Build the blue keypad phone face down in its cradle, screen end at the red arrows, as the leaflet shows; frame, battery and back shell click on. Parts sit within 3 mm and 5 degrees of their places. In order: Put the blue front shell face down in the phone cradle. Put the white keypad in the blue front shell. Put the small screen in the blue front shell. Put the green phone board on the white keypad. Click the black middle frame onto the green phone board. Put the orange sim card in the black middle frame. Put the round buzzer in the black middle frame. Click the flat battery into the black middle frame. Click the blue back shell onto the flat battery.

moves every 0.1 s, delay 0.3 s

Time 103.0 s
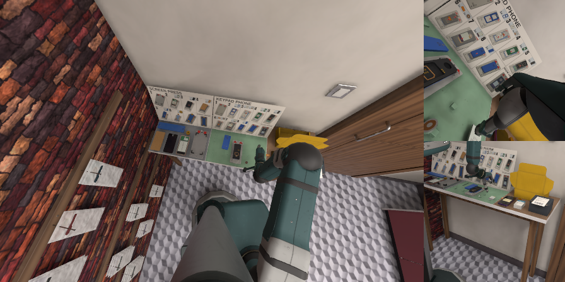C569 R573727317526593528516468593065t516493624i515604624m506543574e559598275 E585569

hold
R497501499500500501500t500510501i500495501
R483504494498499505500t500511501i500487501
R467507489497499508500t500513501i500488501
R460508487496499510500t500510496i500492498
R458508487496499511500t500512490i500491489
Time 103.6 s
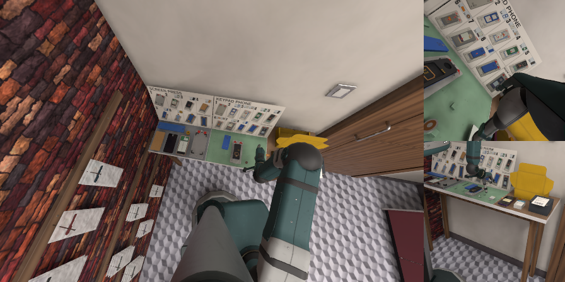C569 R572727316524593528516468593064t515493624i515600625m506543574e557598276 E585569

R458508487496500512500t501513483i501489483
R458509487496500512500t501509486i501490485
R458509487496500511500t501511491i501491491
R460509487497500510500t501510497i501490498
R474506492498500507500t501511499i501489500
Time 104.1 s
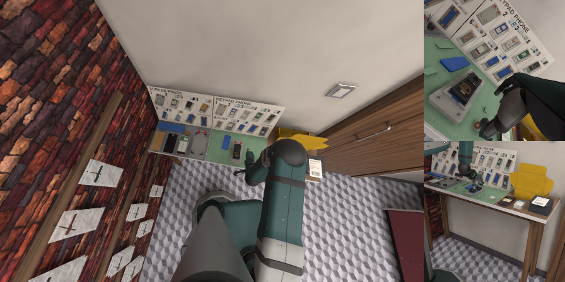C569 R550732309505598521520478596033t516514612i516580612m506543574e546599279 E585569

Rt499501499i500498499
Rt500507497i501493496m500500497
Rt500503500i500498500m500501500
Rt500502499i501492498m500500499
Rt501499501i500500502m500500502
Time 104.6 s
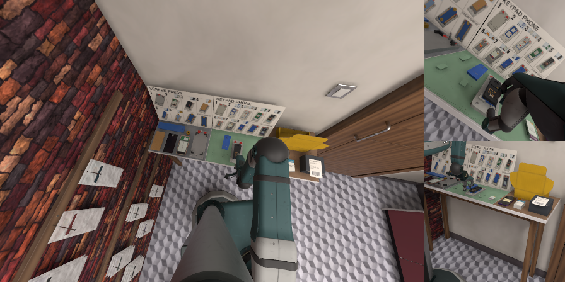C569 R536735305493598517523485596016t517525606i517568607m506543574e539600280 E585569

Rt501504499i501495499m500499500 B501500500
Rt500500501i499503502m500500501 B508500500
Rt500500501 B519500500
B530500500
Ri500501500 B541500500
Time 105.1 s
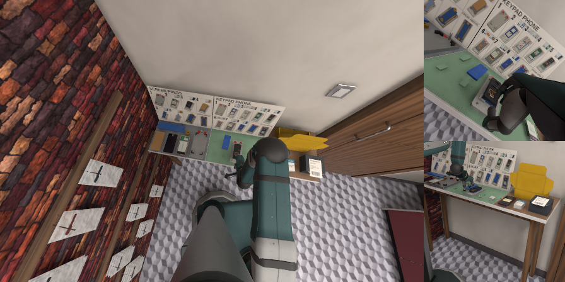C569 R536735305493598517523485596008t517530605i518562607m506543574e540600280 E585569

B550500500
B557500500
B562500500
B565500500
B566500501
